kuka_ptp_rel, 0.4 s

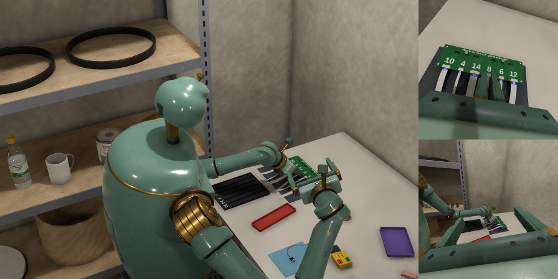R joints 42 46 -18 120 -81 64 -70, 428 -110 1237, 15 99 -7, 95 -12 29, 110. L joints 23 20 -12 92 25 -71 -136, 605 319 884, 73 12 -67, 16 -99 0, 8. Torso joints 369. Camera -173 -1283 2191, 21 81 -54, 96 -27 -4

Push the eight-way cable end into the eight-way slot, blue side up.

R: PTP_REL {A1 -0.02, A2 0.01, A3 0.03, A4 -0.01, A5 0.04, A6 0.02, A7 -0.05}
L: PTP_REL {A1 0.07, A2 -0.08, A3 -0.01, A4 0.33, A5 0.14, A6 -0.81, A7 0.17}
L: GRIP(16.2)
